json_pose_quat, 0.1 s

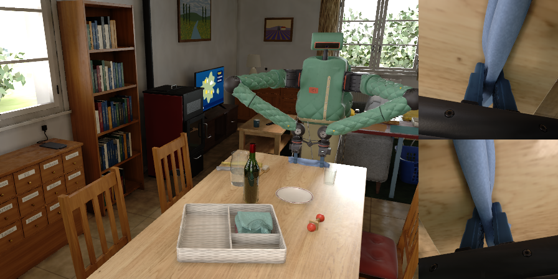R 522 -64 13, 0 0 -100, 100 5 0, 13. L 520 98 12, 0 0 -100, -100 -5 0, 13. Base. Camera 2655 320 811, -87 -40 -30, -42 91 0
{"right": {"position": [0.522, -0.064, 0.013], "rotation": [0.001, -0.690, -0.724, 0.001], "gripper": 0.013}, "left": {"position": [0.520, 0.098, 0.012], "rotation": [0.001, -0.724, 0.690, 0.002], "gripper": 0.013}, "base": [0.000, 0.000, 0.000]}

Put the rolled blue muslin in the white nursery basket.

{"right": {"rotation": [0.001, -0.690, -0.724, 0.000], "gripper": 0.012}, "left": {"rotation": [0.001, -0.724, 0.690, 0.001], "gripper": 0.012}}
